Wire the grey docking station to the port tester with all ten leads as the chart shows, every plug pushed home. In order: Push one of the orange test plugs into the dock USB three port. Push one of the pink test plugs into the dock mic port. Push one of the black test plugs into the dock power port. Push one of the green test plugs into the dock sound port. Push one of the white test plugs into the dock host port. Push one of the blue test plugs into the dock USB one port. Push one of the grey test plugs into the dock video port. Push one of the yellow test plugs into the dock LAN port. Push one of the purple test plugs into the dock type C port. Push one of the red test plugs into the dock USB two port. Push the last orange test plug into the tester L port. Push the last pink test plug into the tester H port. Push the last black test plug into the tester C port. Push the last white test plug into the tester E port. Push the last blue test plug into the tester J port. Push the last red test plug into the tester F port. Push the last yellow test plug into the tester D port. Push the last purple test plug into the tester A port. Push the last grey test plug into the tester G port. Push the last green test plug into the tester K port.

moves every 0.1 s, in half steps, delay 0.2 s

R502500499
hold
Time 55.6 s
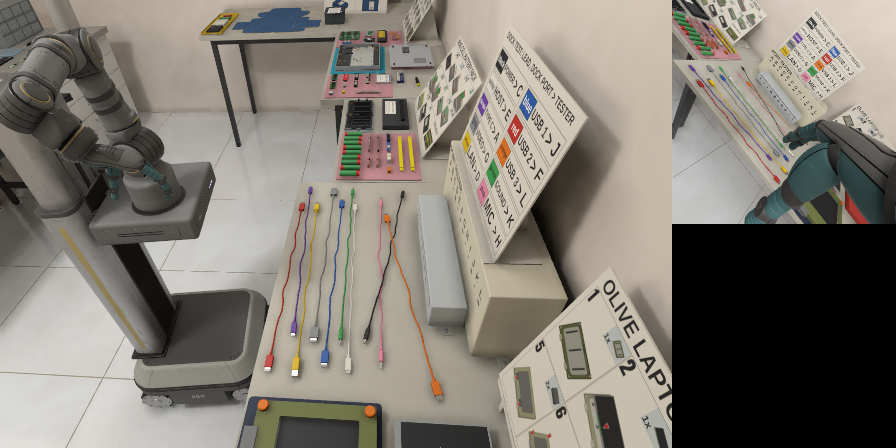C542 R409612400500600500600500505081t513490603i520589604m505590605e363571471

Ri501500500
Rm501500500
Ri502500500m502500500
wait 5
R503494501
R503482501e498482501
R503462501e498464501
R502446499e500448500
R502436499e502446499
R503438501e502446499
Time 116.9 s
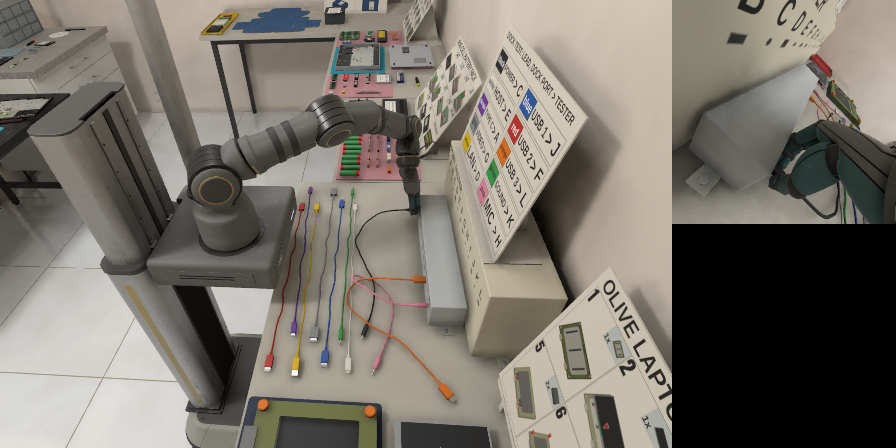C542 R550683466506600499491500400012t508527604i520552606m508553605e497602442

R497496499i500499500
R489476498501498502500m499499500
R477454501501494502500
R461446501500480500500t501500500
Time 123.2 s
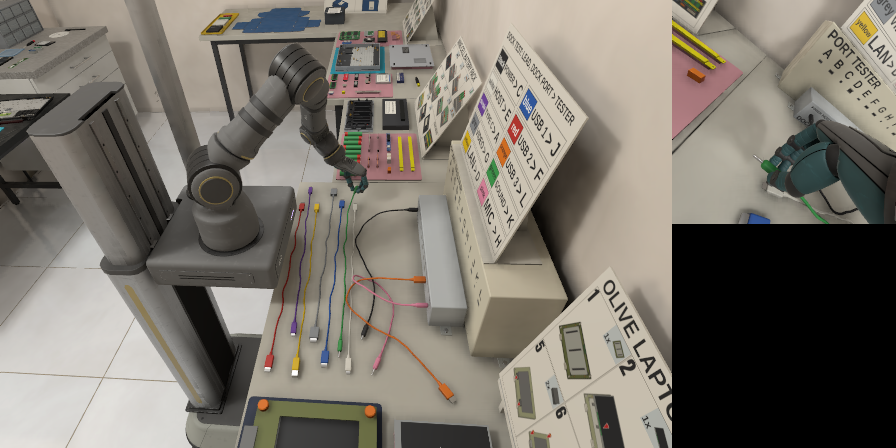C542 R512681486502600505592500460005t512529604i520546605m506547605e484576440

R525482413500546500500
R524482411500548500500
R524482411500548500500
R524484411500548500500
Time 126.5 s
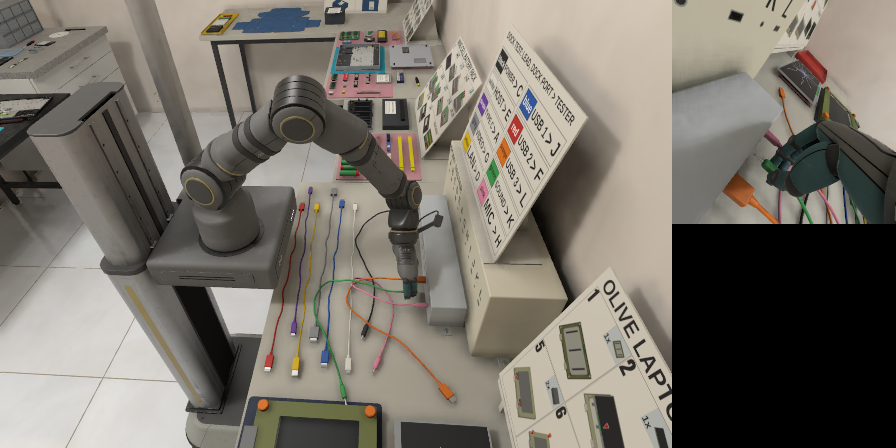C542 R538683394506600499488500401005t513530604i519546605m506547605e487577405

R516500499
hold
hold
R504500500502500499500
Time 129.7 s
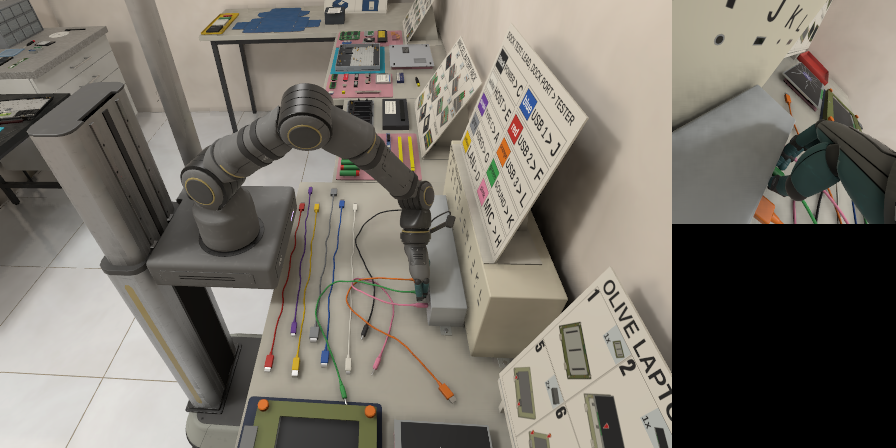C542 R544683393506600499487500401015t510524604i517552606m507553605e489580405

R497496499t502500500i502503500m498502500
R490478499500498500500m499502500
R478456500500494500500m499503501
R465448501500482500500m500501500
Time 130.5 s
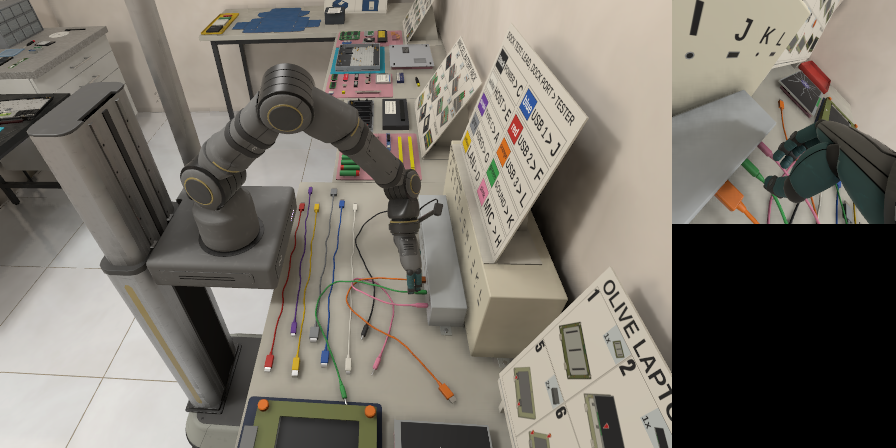C542 R537674395507600500502500400019t513524604i519555606m506555605e480569406

R464490578499456503500
R470496595498454501500
R472498601500454500500e483484525
R471500604500454500500
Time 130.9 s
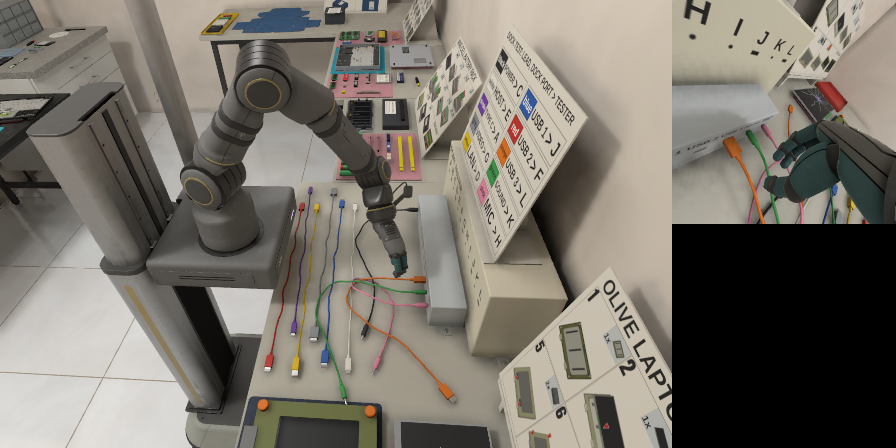C542 R530672405506600501526500403019t513524604i519555606m506555605e474564409

R473500605501456502500
R473498605501456502500
R473498605501456502500
R473498605501454502500
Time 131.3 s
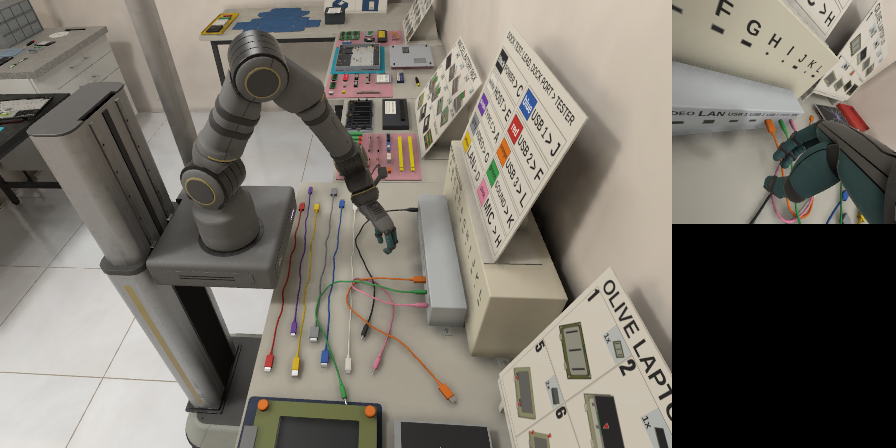C542 R525672425505600503553500415019t513524604i520555606m506555605e471561415

R473500605500454500500
R474500604500454500500
R473500603500456500500
R476500592501456502500
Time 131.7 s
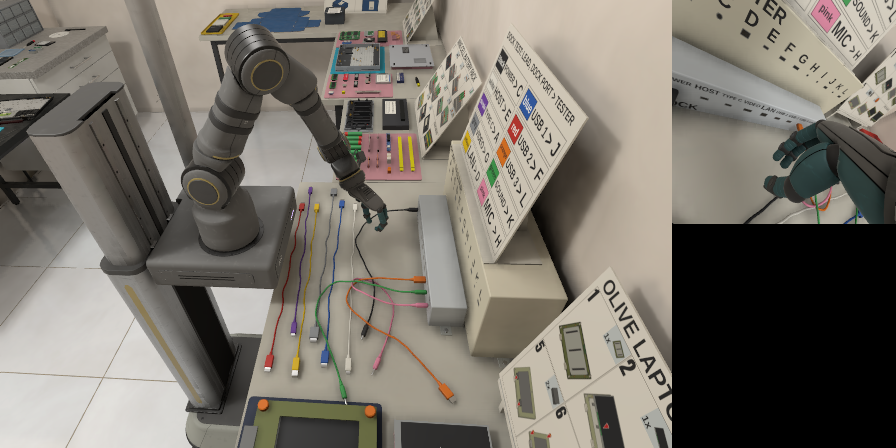C542 R520671444504600503574499433019t513524604i519555606m506555605e471561420

R478502581501456502500
R480508577503454501500
R480516580503454501500
R478524585500454500500
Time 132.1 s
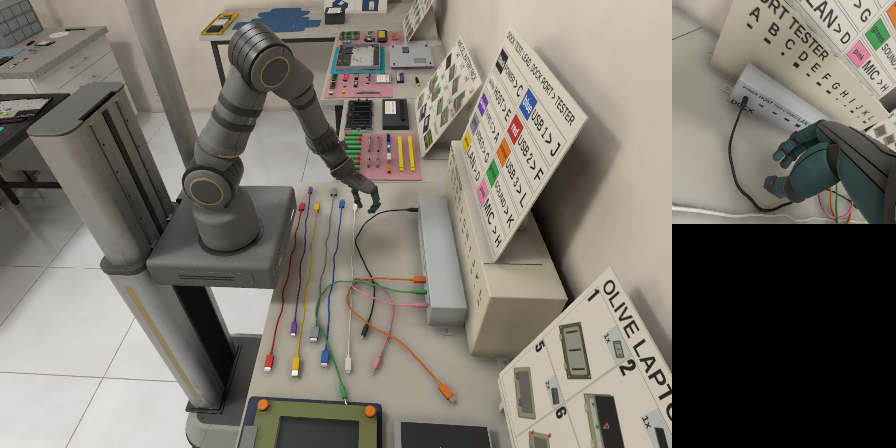C542 R516672457502600504588500452019t513524604i520555606m506555605e471561423

R478532585500456500500
R480536580500456500500e545538526
R483536566501460502500
R489524543503472501500
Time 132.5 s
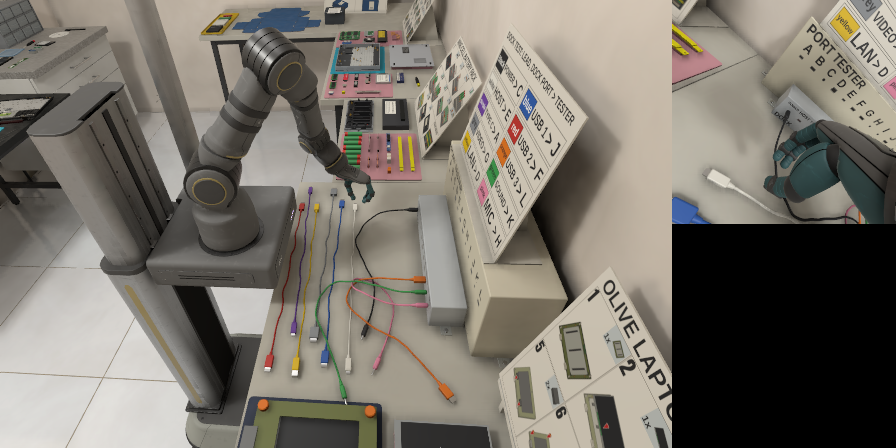C542 R512676472501600504597500477019t513524604i520555606m506555605e476565428

hold
R499502503502496499500
R501500497
R501500497
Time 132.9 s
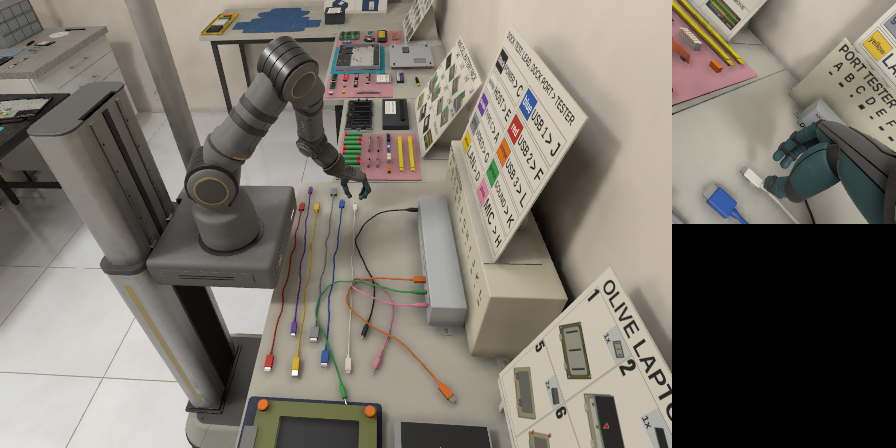C542 R510680479500600505600500493019t513524604i520555606m506555605e481569430

R501504497
R500522500500498500500
R501544502
R499560503
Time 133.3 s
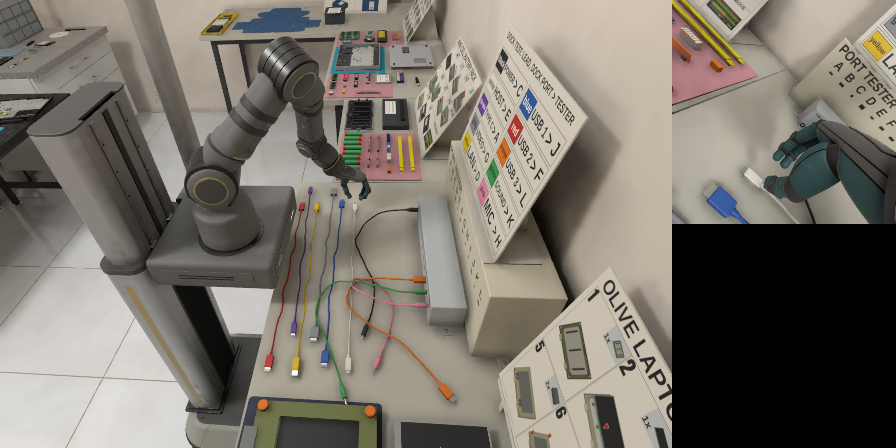C542 R510681479500600505600500493019t513524604i520555606m506555605e481570430

R500560500
R500540500
hold
R499504498
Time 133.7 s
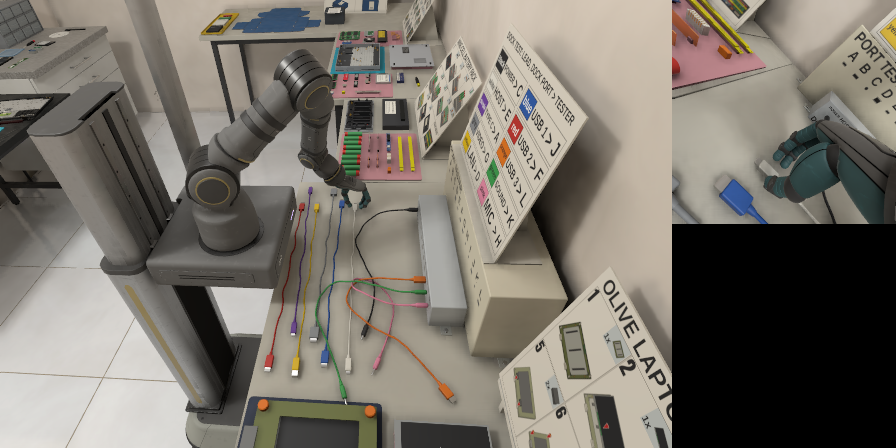C542 R510690480500600505600500494019t513524604i520555606m506555605e487576434

R499502498t500502500i501497500m500498501
Rt500504500i501495500m500496501
Ri500494499
Rt500504500i500494500m500495500
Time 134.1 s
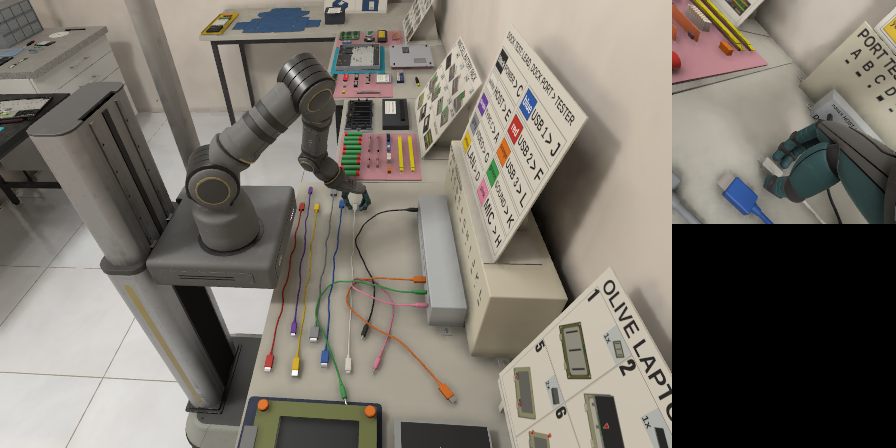C542 R510691480501600505600499494016t513525604i520553606m506554605e488578435

Rt500504500i500495500m500495500
Rt500499500i500501500m500495500
Rt500504499i499497499m500499500
Rt501513496i498493498m499496498
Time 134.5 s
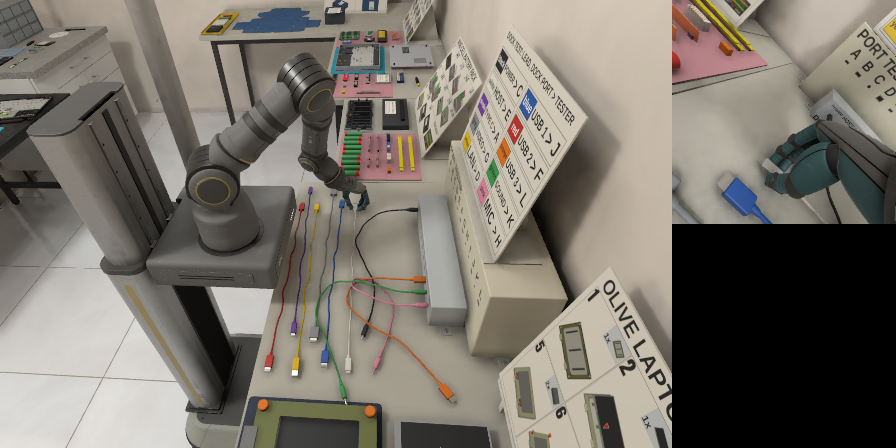C542 R510691480501600505600499494010t513527605i521549606m506550605e488578435

Rt502521492i498489496m499493496
Rt502522491m499492495
Ri498488495m500491495
Rm500491496
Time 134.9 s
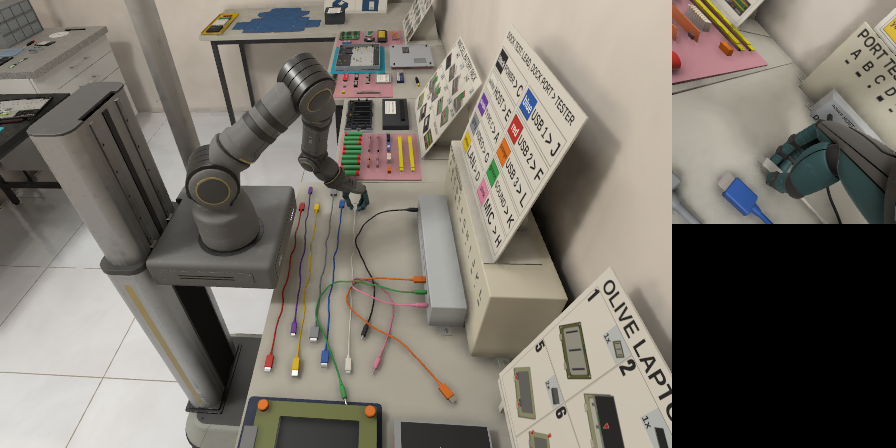C542 R510691480501600505600499494007t513529604i520548606m505549605e488578435

hold
hold
R502474496501510502500
R507450493501522502500
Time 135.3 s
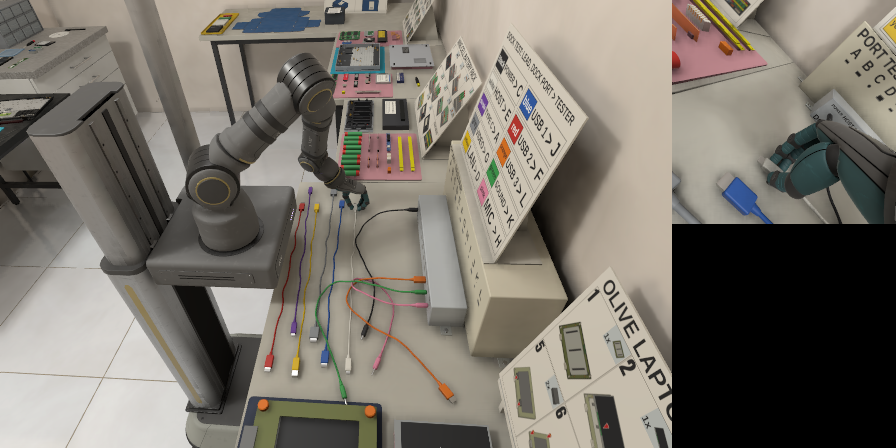C542 R510691480501600505600499494007t512529604i521548605m506549605e488578435

R515440490500534500500
R517450486500540500500
R519466485498544501500
R519476485498546501500
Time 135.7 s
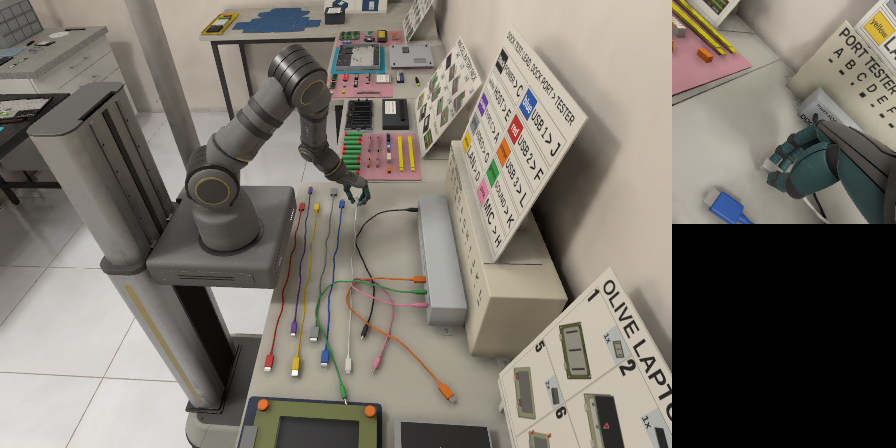C542 R512684479501600505598500481007t512529604i521548605m506550605e485574433

R521480484500548500500
R524482482500548500500t504520492m498489495
R528482480500548500500
R528482480500546500500e512514497
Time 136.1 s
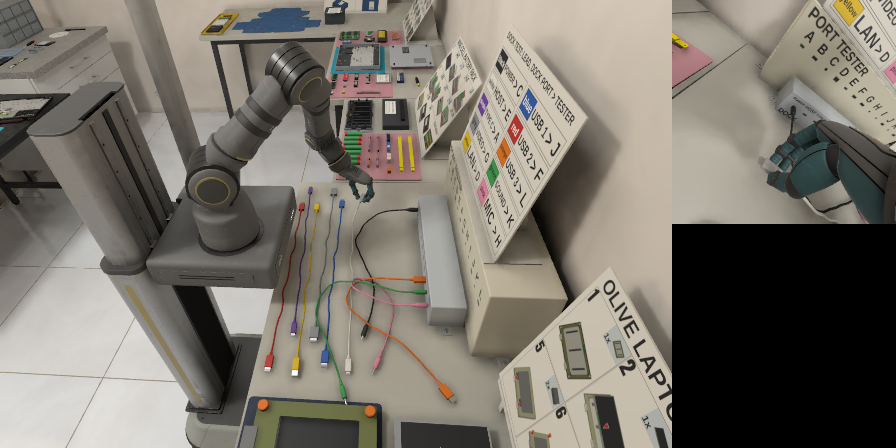C542 R515680476502600505589500455007t512529604i521548605m506550605e484573433

R528482480500546500500
R528484480500548500500
R529484479500548500500
R528486480500548500500
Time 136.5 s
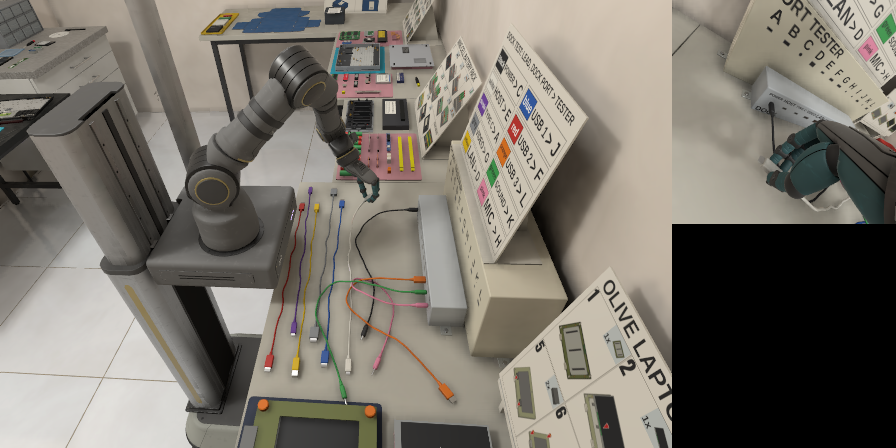C542 R520677473503600504573500432007t513529604i521548605m504549605e485574433

R528488480500546500500
R528488480500546500500
R534490476498546501500
R540492470498548501500
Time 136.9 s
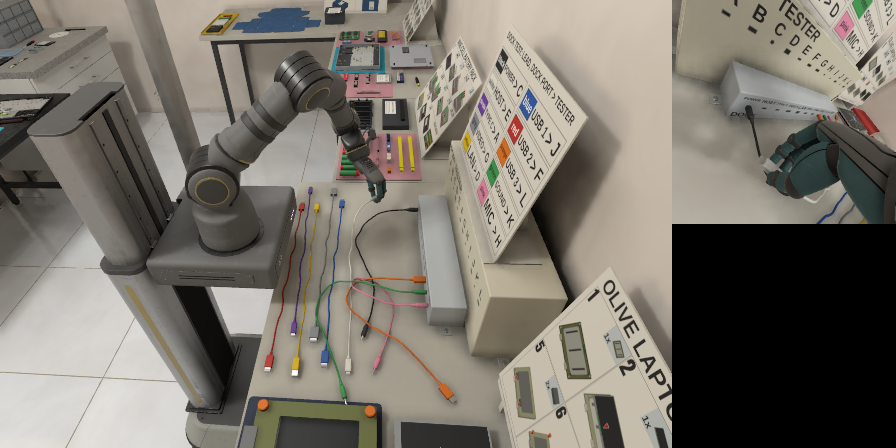C542 R525675470504600503551500414007t513529604i521548605m504549605e487577433

R546496464500548500500
R547498463499548498500
R546502461499546498500
R546506464500546500500
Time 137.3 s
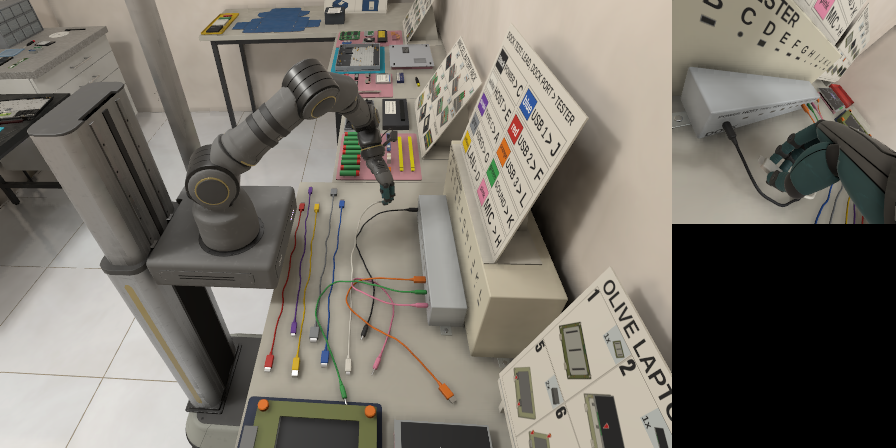C542 R533673464505600501520500402007t513529604i521548605m504549605e491582433

R543516468500540500500
R541528471500532500500
R536542479499520498500
R531550485
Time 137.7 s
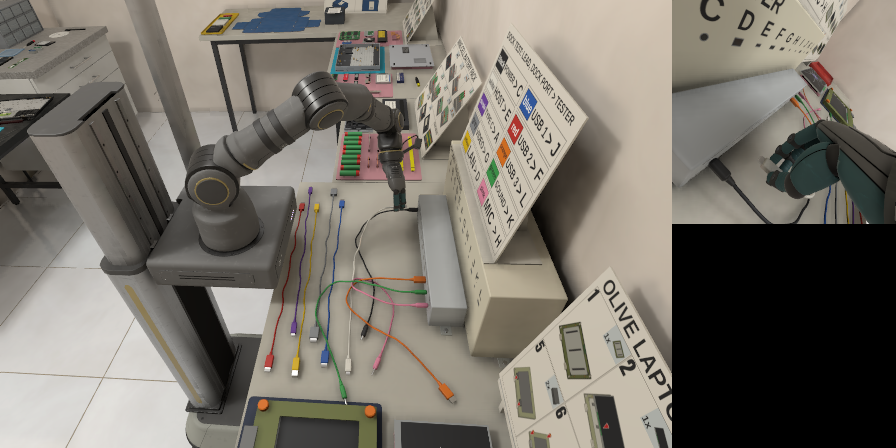C542 R539675459505600500498500400007t513529604i521548605m504549605e494586433

R519538493
R510520496
R503504498502498499500
hold
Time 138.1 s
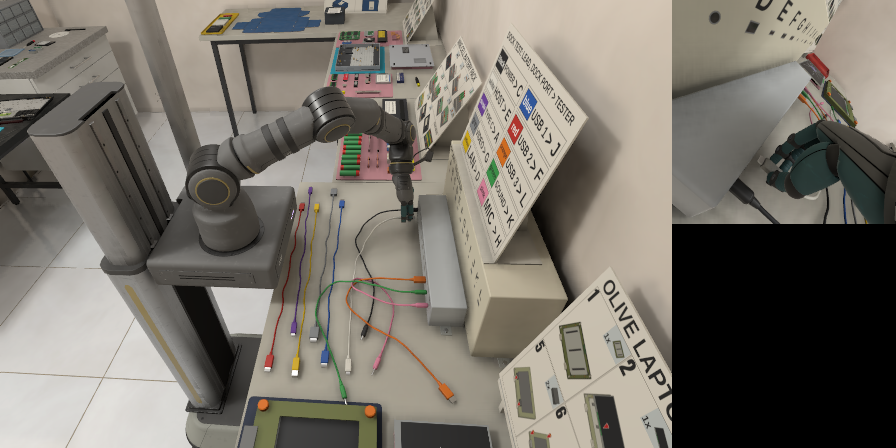C542 R544683457505600499491499400007t513529604i521548605m504549605e497594434

hold
R503498501497514499500
R506498501496524500500
R510500501496524500500
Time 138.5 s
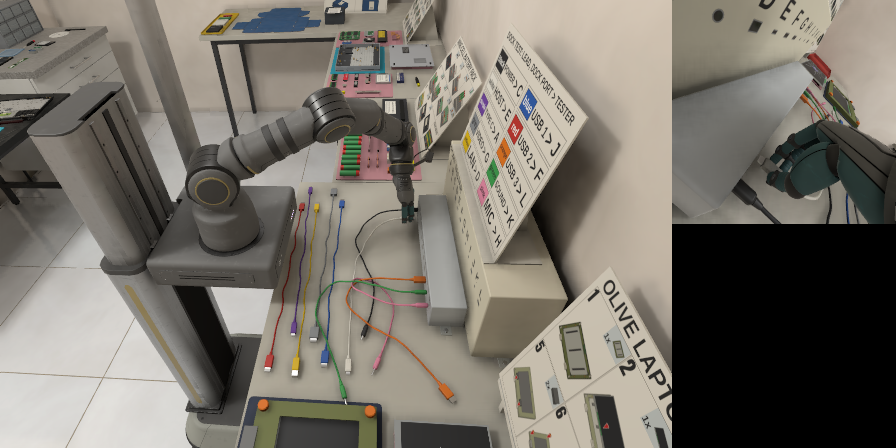C542 R545683457505600499492500400007t513529604i521548605m504549605e497594434

R513500499
R513500499
R512498500
R509498504502498499500t502520492i497487495m500491496
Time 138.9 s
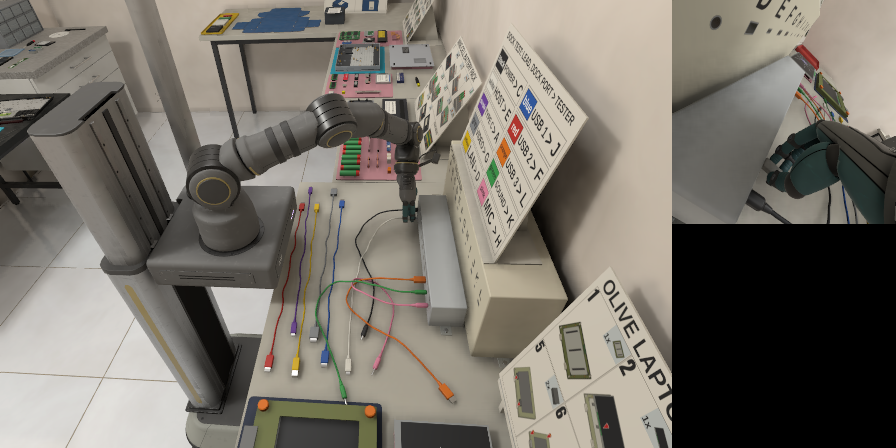C542 R546683457505600496480497402007t513529604i521548605m504549605e498599436

R506498506502496499500
R506498501501492497500
R505500497499490498500
R507500493501490497500
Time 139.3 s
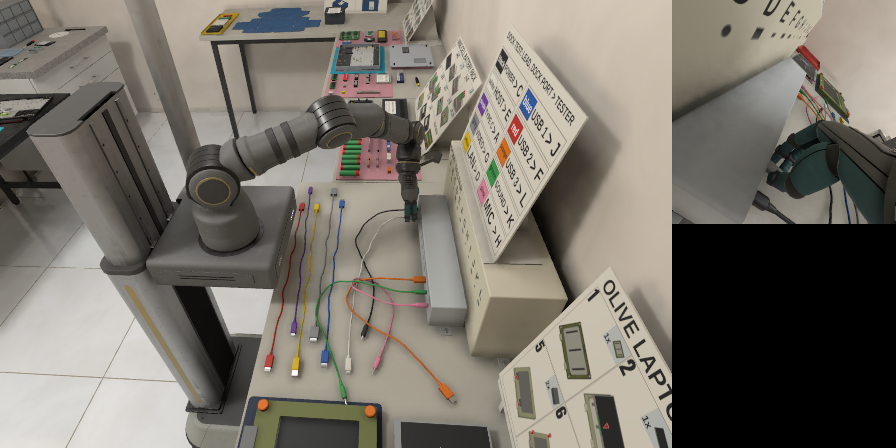C542 R547683458505600497481498402007t512529604i521548606m505549605e498600437

R508502495501490497500
hold
hold
R506498498500498500500
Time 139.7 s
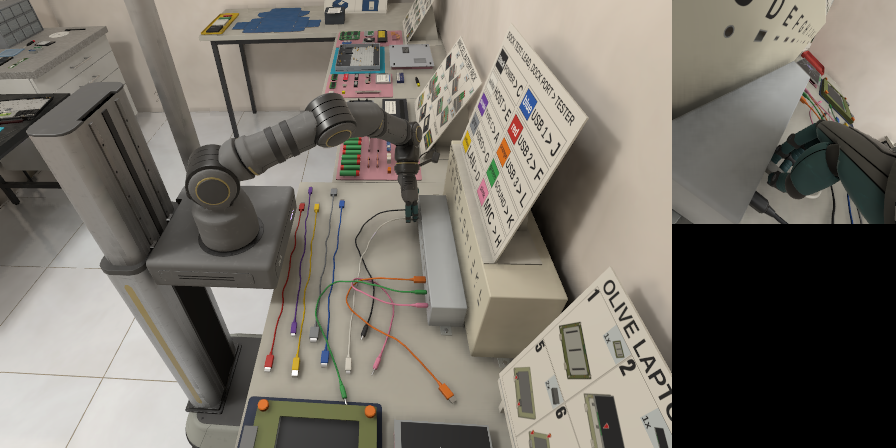C542 R547683457506600497487498401007t511529604i521548606m505549605e498598436

Rt505520492i496486494m500490495
hold
hold
R509500499501502497500t506523490i496485493m500488494
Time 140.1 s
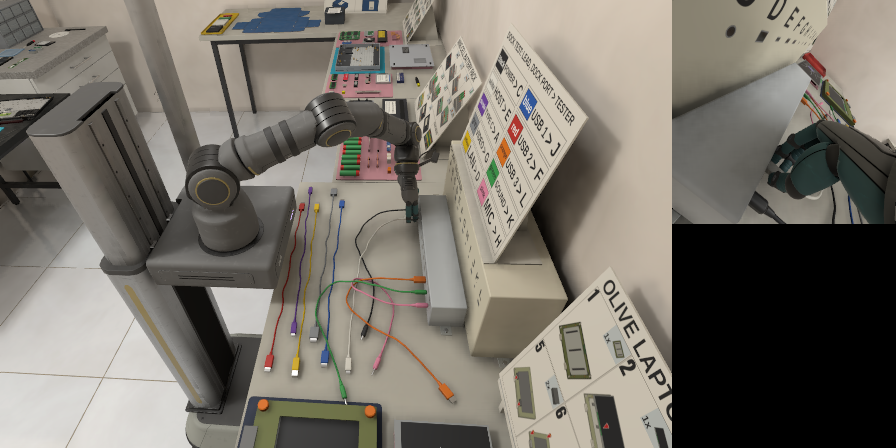C542 R548683457506600497488497401007t511529604i521548606m505549605e498598436

R512500500501504494500t506526488i496483492m500487493
R514500500t506527487m499487493
R517500501500504496500t507527487
R516502499i502485493m498488494
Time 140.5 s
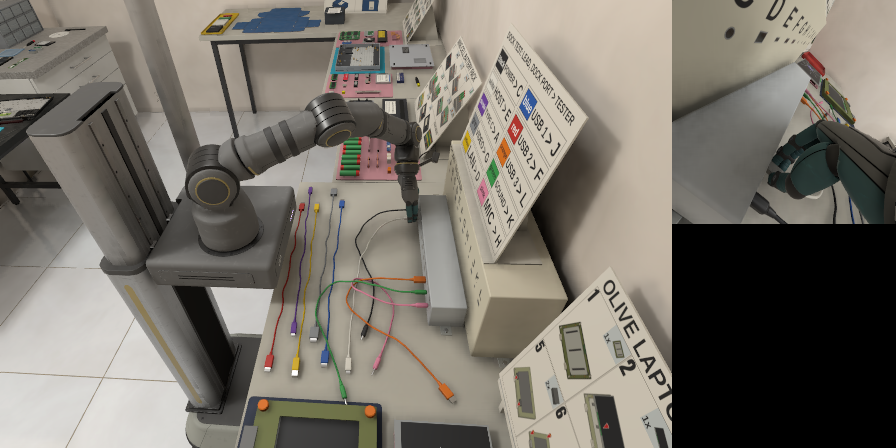C542 R548683457507600497486498401006t510529604i516548605m507549605e498598436

R517502496
R518502495
R519500497i498483492
hold
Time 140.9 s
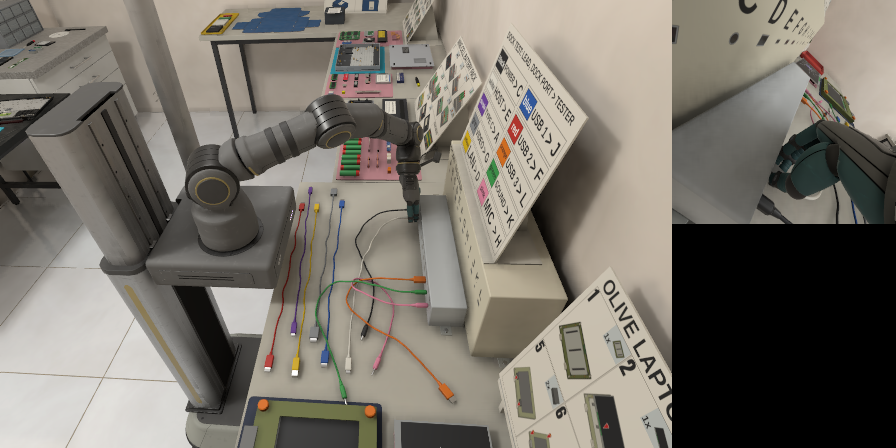C542 R549683457508600496485497401006t510530604i520548605m506549605e498600437

hold
hold
R503500498501494502500t511526488i500483493m499486493
R495500496503488505500
R492498495
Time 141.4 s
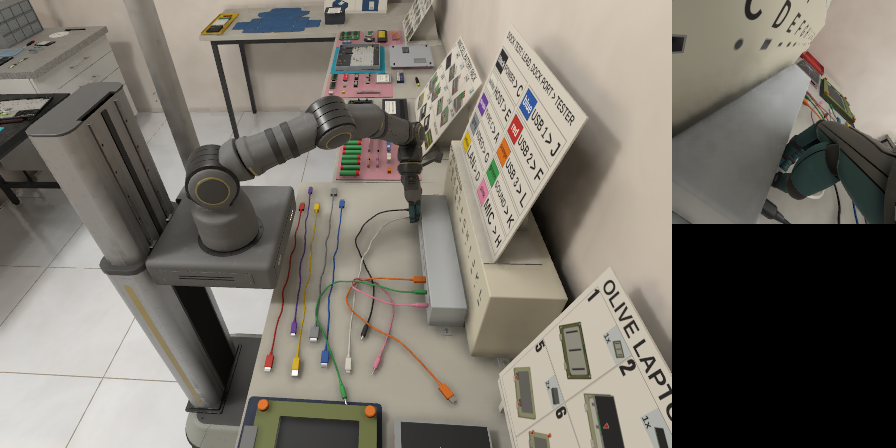C542 R550683457508600496485497401006t509530603i517548605m506549605e498600437

R496498498501492502500t504528487i493487494m496488494
hold
hold
hold
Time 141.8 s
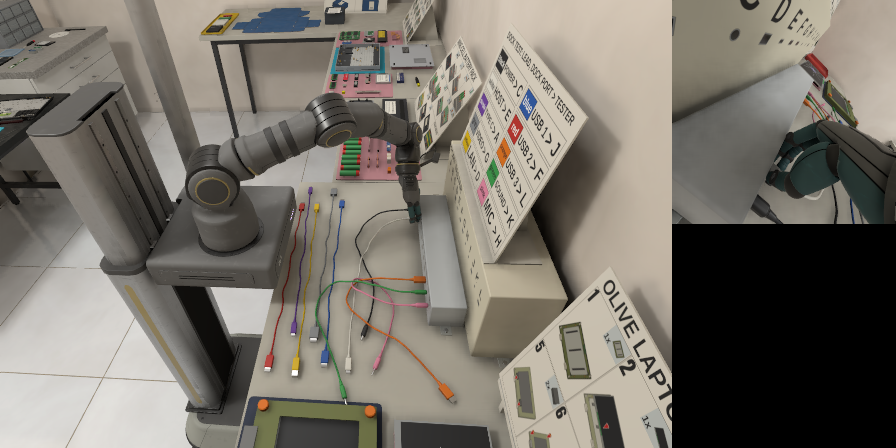C542 R548683456506600498489498401006t513529604i524547605m508548605e498598435

hold
R504500500501506497500
R513500501500512493500
R520500501
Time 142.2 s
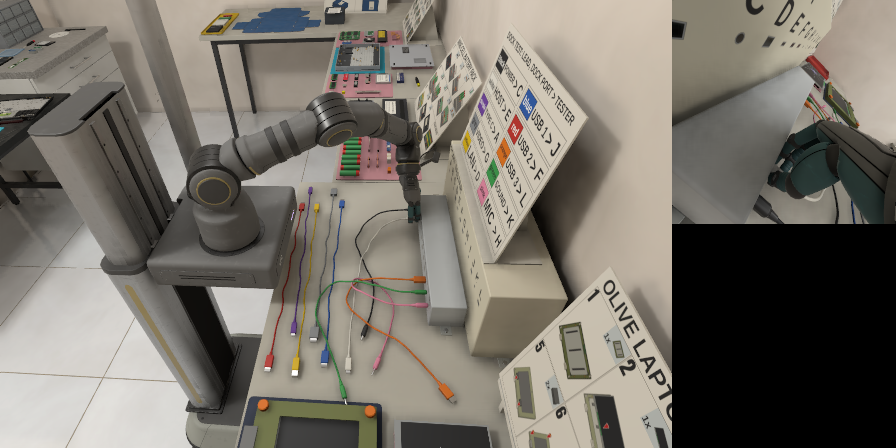C542 R549683457506600497490498400006t511529604i521548605m504549605e498598436

R523500502
R521500499t506526488i497485494m501486493
R518500495t508526487m501486493
hold
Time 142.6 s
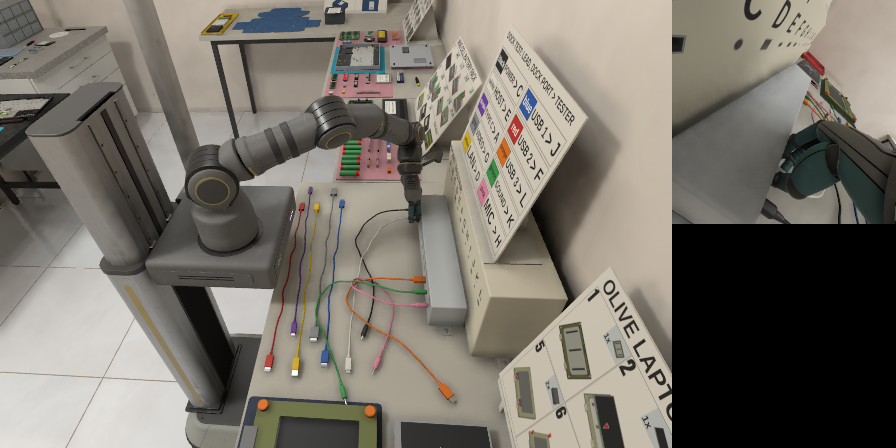C542 R550683457508600496485498401006t508531603i520549606m503550605e498600437

R517500496
R510500496501494502500
R502498496500488504500t506520492i497488495m499489495
R502498496502488506500t502507498i499496499m500496499
Rt499500500i500501500m500501500
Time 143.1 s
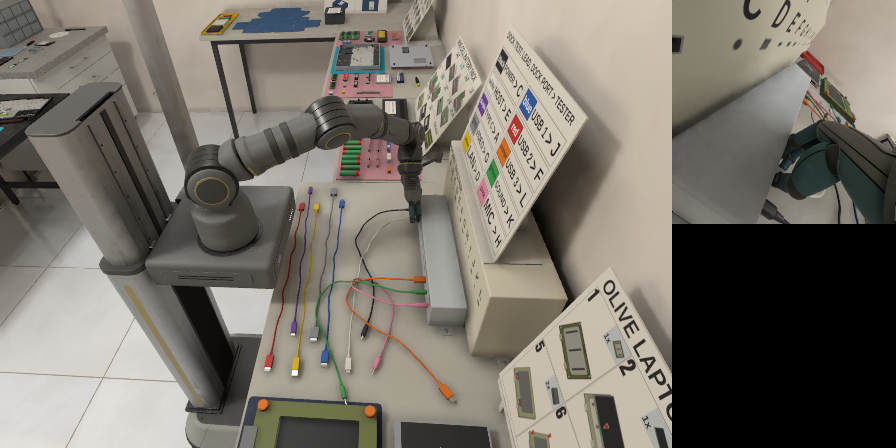C542 R550683457508600496485498401006t508530603i521548606m506550605e498600437

Rt499499500i500501500m500502500
Ri500502500m500502500
Rt500499500i500503500m500503500
Rt501496500i501507500m500505500
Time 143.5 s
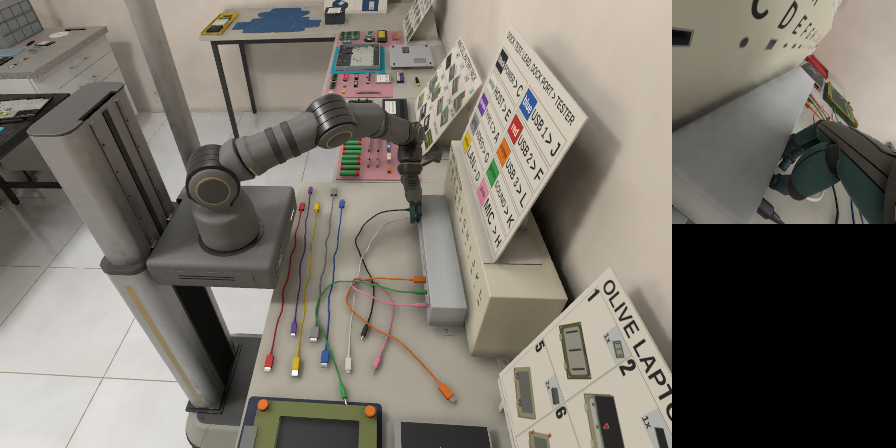C542 R550683457505600497490498401010t508528604i521549606m506551605e498599436

Rt503495500i500507499m500503500
Rt504497500i500507499
Ri500507500
hold
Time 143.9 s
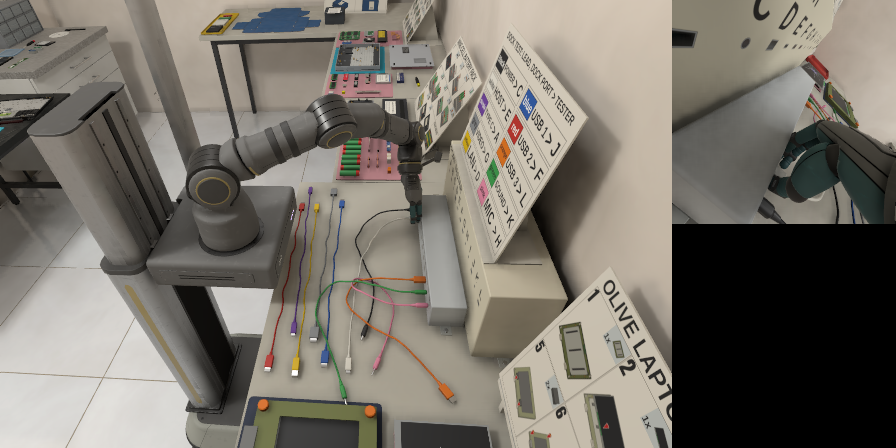C542 R550683457505600497490498401016t509525604i520552605m506555605e498599436

Ri501504501
Rt501500501
hold
Ri501501501
hold
R500496496t500498500i501502501m499502500
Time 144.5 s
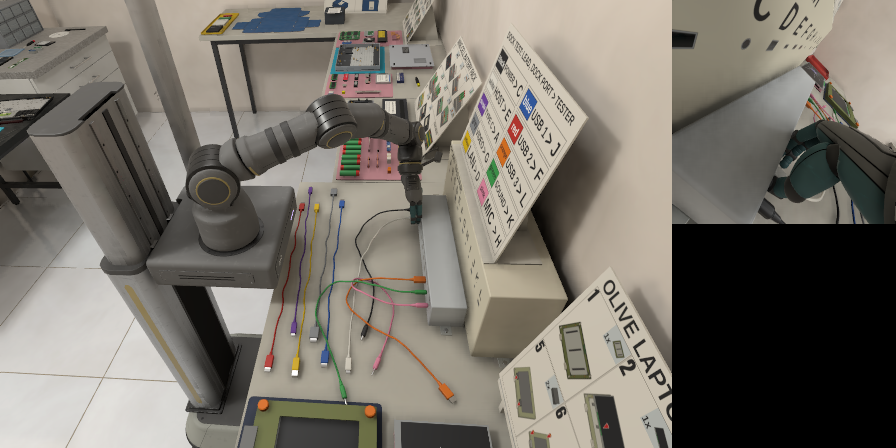C542 R550683457505600497490498401020t512523605i520557605m506555605e498599436

R492478498500498500500
R483458499500494500500i501502500
R468448502500482500500
R452452502500470500500i500499499
R441462507500460500500
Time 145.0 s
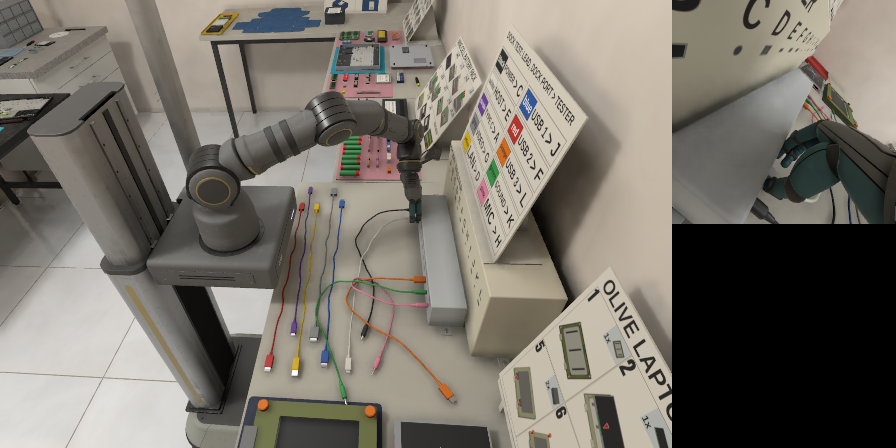C542 R549680457506600497491498400024t512522605i520559606m505557605e498596435

R437472512501456502500i499498500
R444482517501456502500
R452490519499456503500
R459494521499456503500
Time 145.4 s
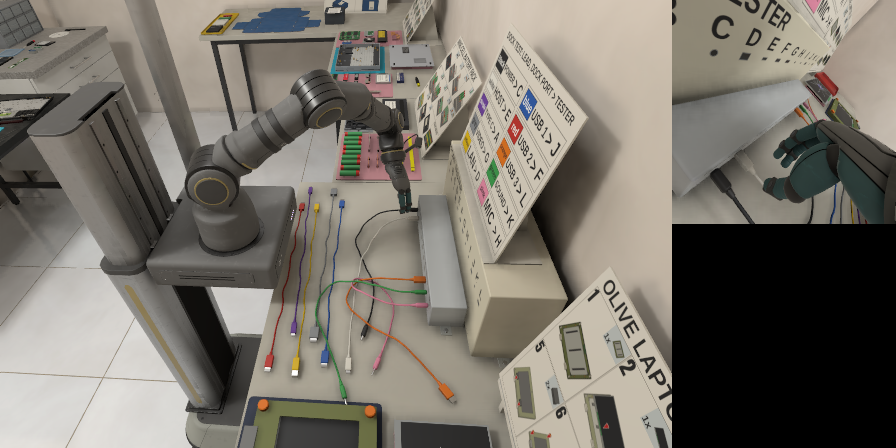C542 R540673458506600499512498401023t512522605i520558605m505557605e492584431

R458498524501456502500
R458498527501456502500
R456498528500456500500
R456498528500456500500
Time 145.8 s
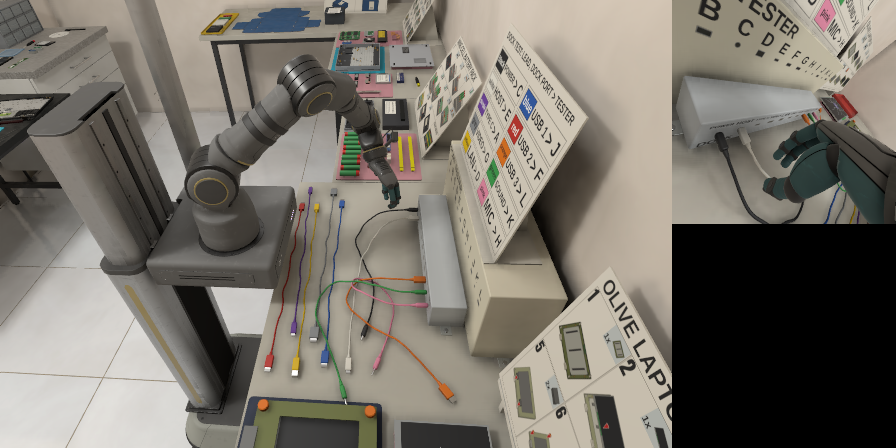C542 R532672462505600500538498407023t512522605i520557606m505557605e488577431

R456498528501456502500
R457500525501456502500
R458500527501456502500
R458500524501456502500
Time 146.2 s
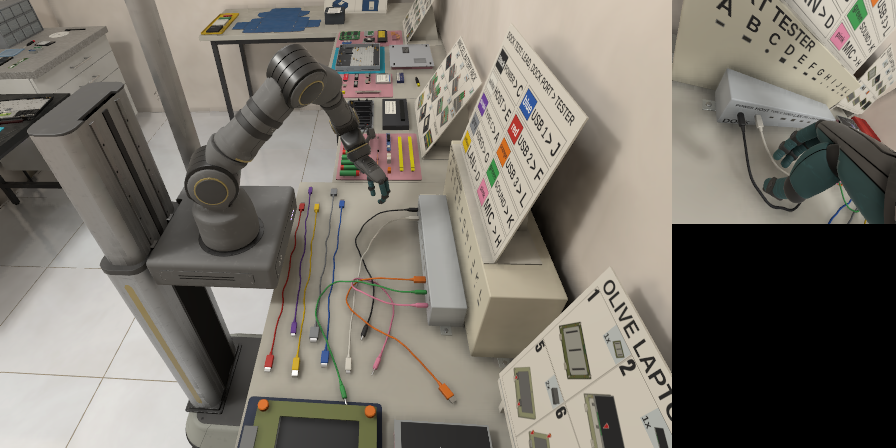C542 R524672467505600502560498420023t512522605i520557606m505557605e484573431

R463500524501456502500
R466502522500456500500
R470506519500456500500
R465510523501456502500
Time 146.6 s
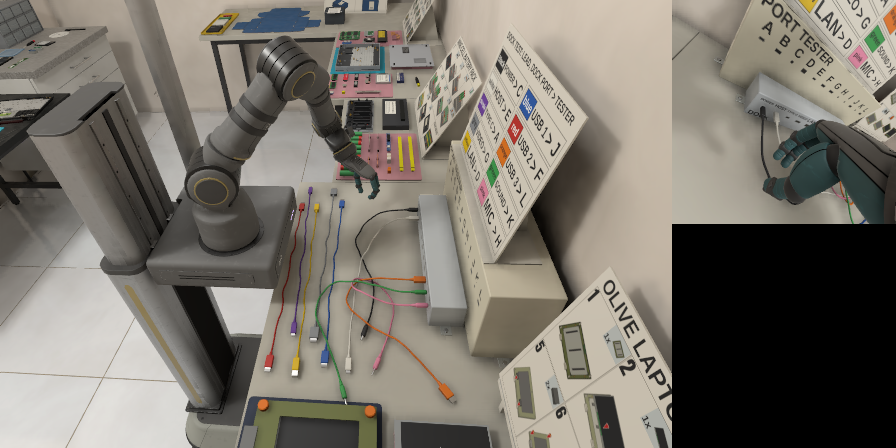C542 R517672472504600503579499439023t512522605i520557606m505557605e480569431

R460514526501456502500
R453522530501456502500
R449528532501456502500
R451536531501458502500
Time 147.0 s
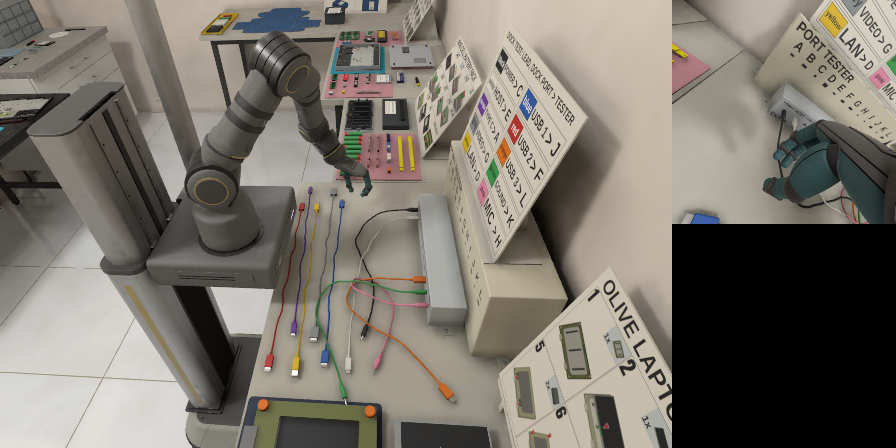C542 R511673476502600504593499462023t512522605i520557606m505557605e478567431

R455536526501460502500
R470526517500472500500
hold
hold
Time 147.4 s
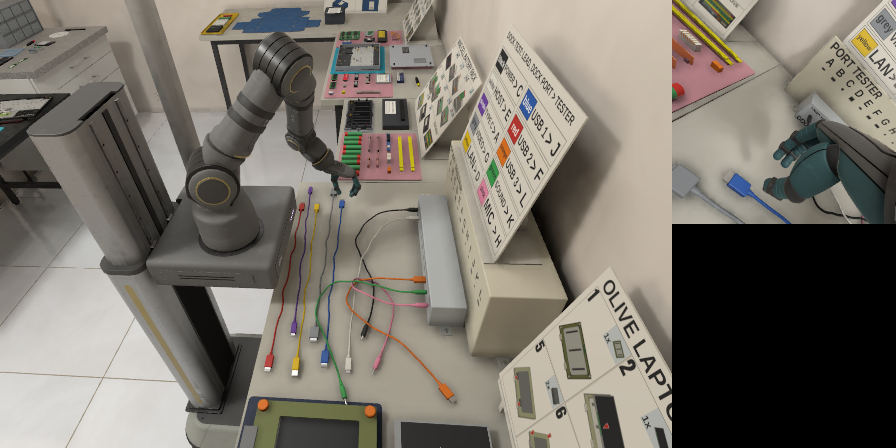C542 R503679482501600505599500487023t512522605i520557606m505557605e479569434

hold
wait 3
R503500498
hold
hold
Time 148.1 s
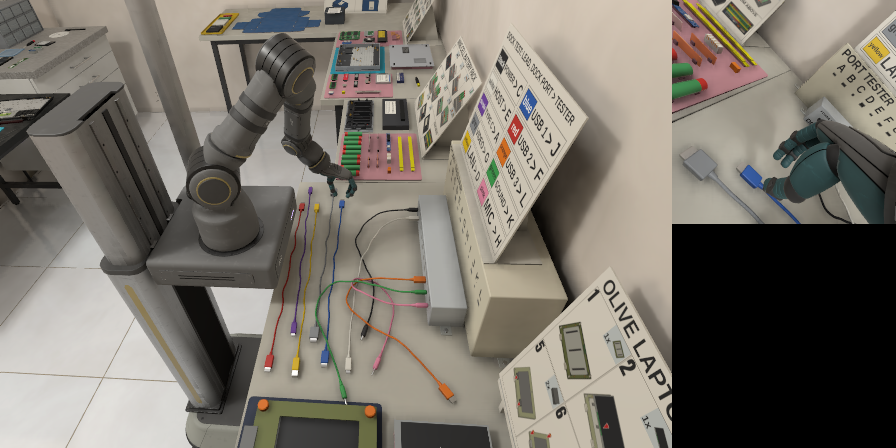C542 R501681483501600504600500493023t512522605i520557606m505557605e480569435

R502498499
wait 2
R499522503501502502500
R497544507
R497560507503502501500e543554527
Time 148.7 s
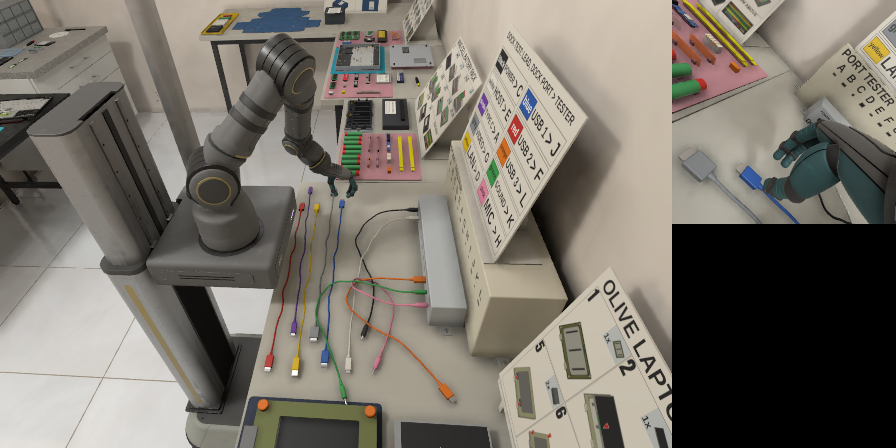C542 R501681483501600504600500493023t512522605i520557606m505557605e480570435

R498558504
R500538500
R501520497
R499504498500500500500
